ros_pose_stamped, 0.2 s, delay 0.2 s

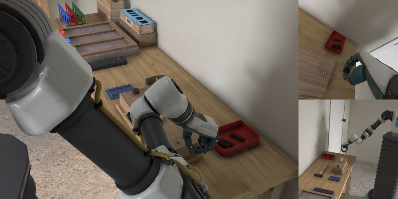R 327 -523 893, 0 0 -100, 14 -99 0, 17, tips 16 31 124, 24 62 125, 7 64 125, -10 43 56, -22 42 51. Base. Camera -341 -302 1504, 83 -11 -55, -12 -99 1
pose: {position: {x: 0.3266, y: -0.5226, z: 0.8926}, orientation: {x: 0.998, y: 0.070, z: -0.003, w: 0.001}}
gripper: {position: 0.0171}
thumb: {thumb_x: 0.0155, thumb_y: 0.0308, thumb_z: 0.1240}
index: {index_x: 0.0237, index_y: 0.0622, index_z: 0.1252}
middle: {middle_x: 0.0067, middle_y: 0.0635, middle_z: 0.1246}
ring: {ring_x: -0.0104, ring_y: 0.0428, ring_z: 0.0559}
little: {little_x: -0.0219, little_y: 0.0419, little_z: 0.0512}
base: {forward: 0.0000, left: 0.0000, turn_left: 0.000}

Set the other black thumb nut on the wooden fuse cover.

pose: {position: {x: 0.3444, y: -0.5182, z: 0.9062}, orientation: {x: 0.974, y: 0.227, z: -0.003, w: 0.002}}
gripper: {position: 0.0021}
thumb: {thumb_x: 0.0165, thumb_y: 0.0438, thumb_z: 0.1200}
index: {index_x: 0.0227, index_y: 0.0542, index_z: 0.1233}
middle: {middle_x: 0.0057, middle_y: 0.0585, middle_z: 0.1226}
ring: {ring_x: -0.0107, ring_y: 0.0432, ring_z: 0.0557}
little: {little_x: -0.0214, little_y: 0.0418, little_z: 0.0512}
base: {forward: -0.0001, left: 0.0000, turn_left: 0.000}
